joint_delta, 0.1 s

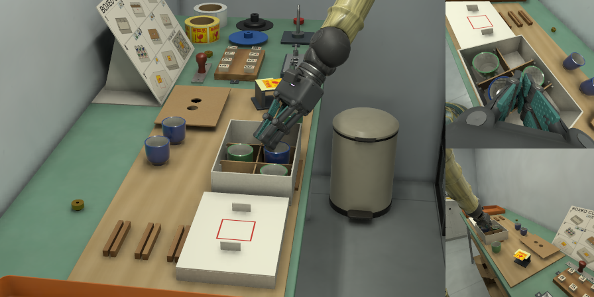R joints 141 28 43 132 58 14 69, 597 68 894, 37 61 -70, 87 -50 2, 5. Torso joints 443. Base. Camera 75 1362 1614, 39 -79 -47, -91 -42 -3

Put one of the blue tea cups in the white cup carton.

R475510513503478520506495 B500500500
